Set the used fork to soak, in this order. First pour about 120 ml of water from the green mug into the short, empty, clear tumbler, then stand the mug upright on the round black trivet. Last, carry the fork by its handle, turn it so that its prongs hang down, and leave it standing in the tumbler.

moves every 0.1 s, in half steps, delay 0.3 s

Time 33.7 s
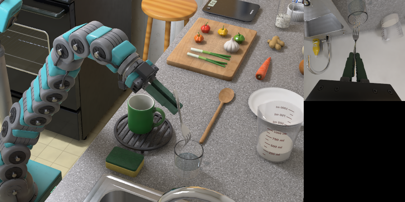C538 R519698497574542448564482575008e434713558

R506552482523496504500
R505556480526494503500
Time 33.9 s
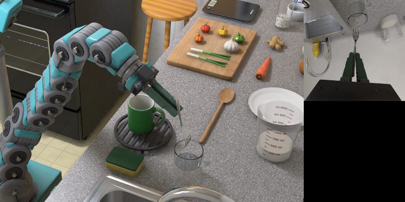C538 R520701496575545451563478575008e437715557

R506552482527494502500
R506546485525494501500
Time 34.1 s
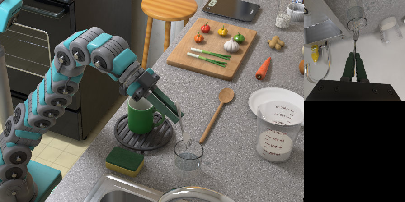C538 R521706495574548454563475574008e438716556

R504538486520494498500e486506457
R502530489515496497500e478504466
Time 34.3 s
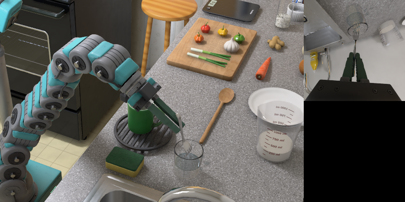C538 R522712493574553460561468572008e436716550

R499520495511496497500
R498518496508498498500
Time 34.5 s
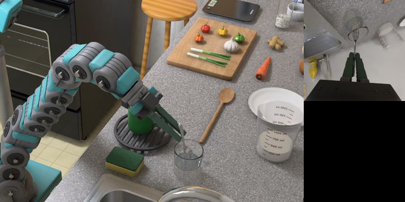C538 R523718491575557467560461570008e435717543

R497510498
R497504501
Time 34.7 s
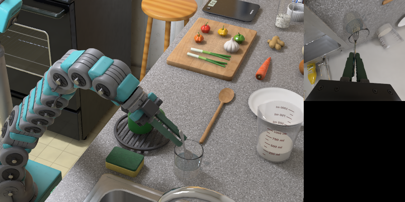C538 R524720490576558471559458569008e433717540

hold
hold
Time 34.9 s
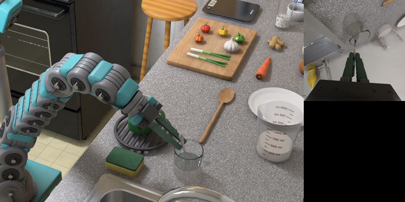C538 R523722490577558472558456568008e430717539

hold
R498498499501500498540
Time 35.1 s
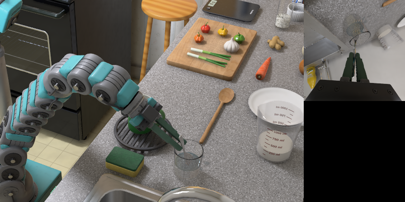C538 R524722490577558472558456568008e430717539

R498498499501500498540
R496498500500500500540
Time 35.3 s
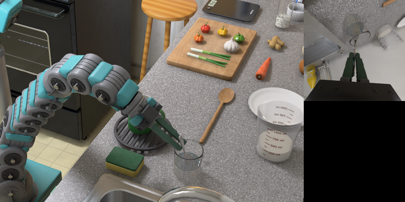C538 R524722490577558472558456568008e430717539

R496498500500500500540
R497498498500500500540
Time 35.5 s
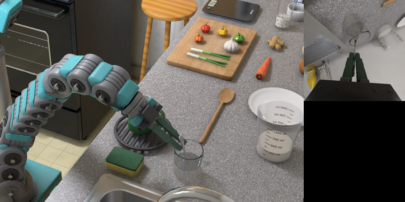C538 R524722490577558472558455568012e429717538

R498498499
hold
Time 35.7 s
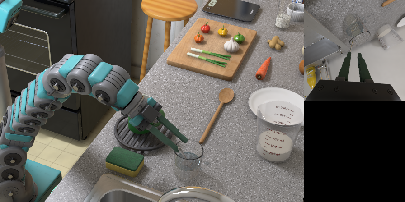C538 R524722490577558472558455568030e429717538

hold
hold
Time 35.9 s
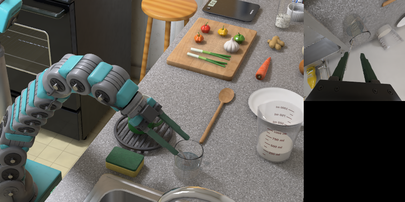C538 R524722490577558472558456568048e430717539

hold
R496498500
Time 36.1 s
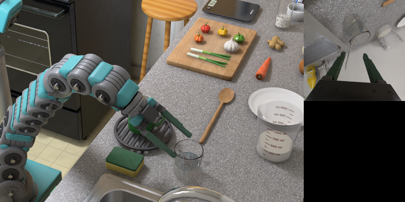C538 R524722490577558472558456568060e430717539

R490494501
R484486504
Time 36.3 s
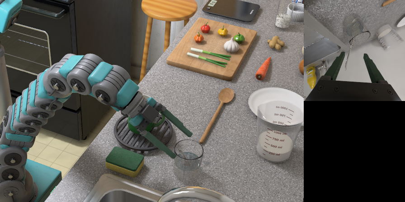C538 R524722490577558472558456568061e430717539

R474476508
R463468511
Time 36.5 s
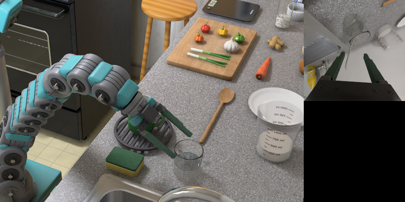C538 R523722490577558472558456568061e429717539

R451458516
R445454519
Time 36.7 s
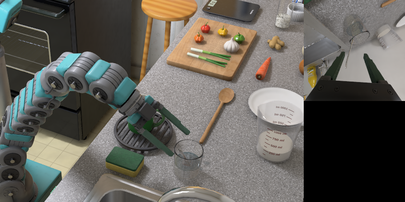C538 R521720491577558472558456568061e427715539

R448458518e479480513
R459464515e483484509
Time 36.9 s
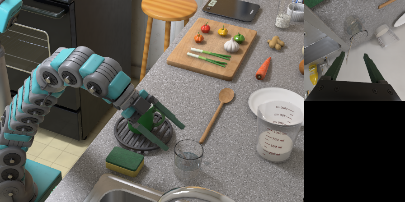C538 R517716493577557472558455568061e426714540

R469476510
R479484508
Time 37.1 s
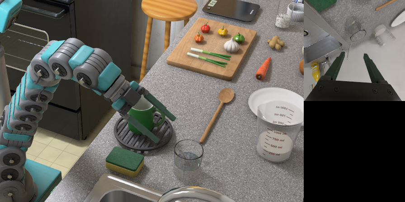C538 R510710495577557472558455568061e421711542

R488490505
hold
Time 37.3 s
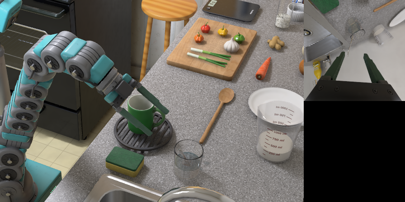C538 R506707496577558472558456568061e420709543

hold
hold
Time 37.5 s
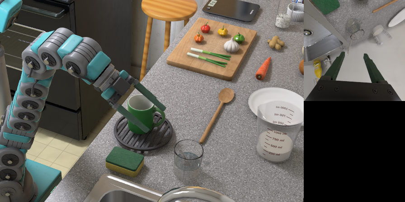C538 R505706497577557472558455568061e420709543

hold
hold
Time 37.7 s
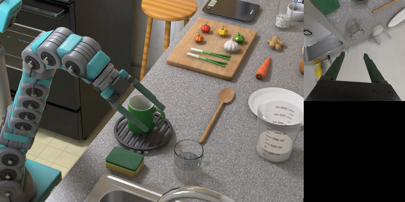C538 R505706497577558472558456568061e420709544

hold
hold
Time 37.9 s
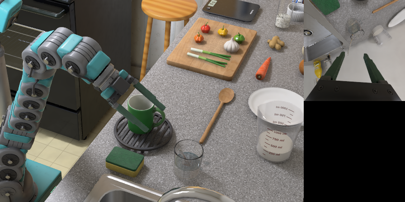C538 R505706497577558472558456568061e421709544

hold
hold
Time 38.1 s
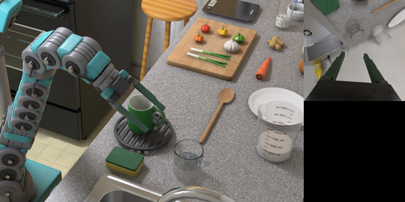C538 R505706497577558472558456568061e421709544

hold
hold
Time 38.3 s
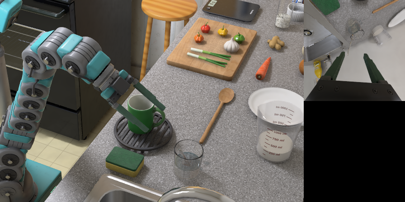C538 R505706497577558472558456568061e421709544

hold
hold
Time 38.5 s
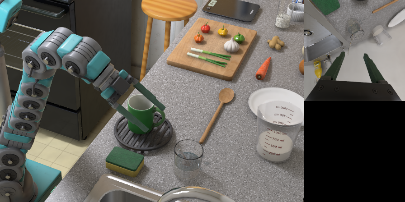C538 R505706497577558472558456568061e421709544

hold
hold
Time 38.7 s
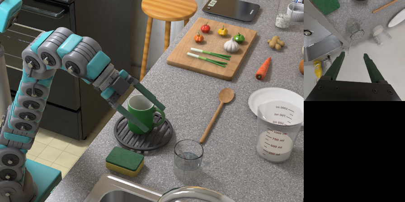C538 R505706497577558472558456568061e421709544

hold
hold
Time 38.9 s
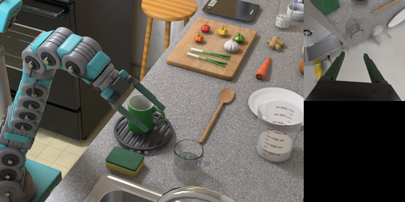C538 R505706497577558472558456568061e421709544

done
